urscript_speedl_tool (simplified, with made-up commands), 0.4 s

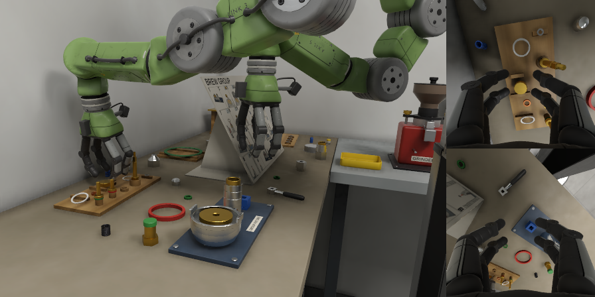R 78 159 719, 0 100 0, 33 0 -94, 50, tips 18 -33 146, 18 33 147, -18 33 147, -18 -33 147. L -258 241 781, 8 98 15, 88 0 -47, 39, tips 18 28 147, 18 -27 146, -18 -27 146, -18 28 147. Base. Camera 287, 1 22 97, 100 -3 0

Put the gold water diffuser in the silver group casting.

right: speedl(in_tool([0.000, 0.000, 0.000, 0.00, 0.00, 0.00]), a=5)
right: rq_move(155)
right: set_thumb([0.000, 0.000, 0.000])
right: set_index([0.000, 0.000, 0.000])
right: set_middle([0.000, 0.000, 0.000])
right: set_ring([0.000, 0.000, 0.000])
left: speedl(in_tool([-0.006, 0.001, 0.035, 0.01, -0.01, 0.00]), a=5)
left: rq_move(176)
left: set_thumb([0.000, 0.000, 0.000])
left: set_index([0.000, 0.000, 0.000])
left: set_middle([0.000, 0.000, 0.000])
left: set_ring([0.000, 0.000, 0.000])
set_base([0.000, 0.000, 0.000])
